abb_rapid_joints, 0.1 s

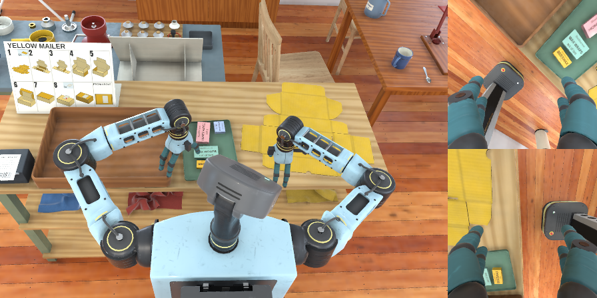R joints 82 56 -84 106 -95 90 50, 466 -234 142, -1 0 -100, -100 1 1, 112, tips 19 -66 131, 19 66 131, -19 66 131, -19 -66 131. L joints 96 39 -85 107 -83 96 23, 441 116 232, 0 -1 -100, 71 -71 1, 112, tips 19 66 131, 19 -66 131, -19 -66 131, -19 66 131. Torso joints 699. Base. Camera -308 67 1275, 60 -8 -79, -4 -100 7
T_ROB_R: MoveAbsJ [81.6,56.0,-83.9,105.9,-94.7,90.5,50.3], vmax, fine, tool0;
T_ROB_R: g_MoveTo 111.7;
T_ROB_R: Set_thumb [18.6,-66.1,131.1];
T_ROB_R: Set_index [18.6,65.9,131.1];
T_ROB_R: Set_middle [-18.6,65.9,131.1];
T_ROB_R: Set_ring [-18.6,-66.1,131.1];
T_ROB_L: MoveAbsJ [96.3,39.1,-85.4,106.6,-82.9,96.3,23.3], vmax, fine, tool0;
T_ROB_L: g_MoveTo 111.7;
T_ROB_L: Set_thumb [18.6,66.1,131.0];
T_ROB_L: Set_index [18.6,-66.1,131.0];
T_ROB_L: Set_middle [-18.6,-66.1,131.0];
T_ROB_L: Set_ring [-18.6,66.1,131.0];
Set_torso [698.7];
Set_base [0.0,0.0,0.0];

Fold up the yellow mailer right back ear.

T_ROB_R: MoveAbsJ [81.6,56.0,-83.9,105.9,-94.7,90.6,50.4], vmax, fine, tool0;
T_ROB_R: Set_thumb [18.6,-65.8,131.2];
T_ROB_R: Set_index [18.6,65.7,131.2];
T_ROB_R: Set_middle [-18.6,65.7,131.2];
T_ROB_R: Set_ring [-18.6,-65.7,131.2];
T_ROB_L: MoveAbsJ [91.9,49.4,-88.6,108.0,-88.1,91.8,37.4], vmax, fine, tool0;
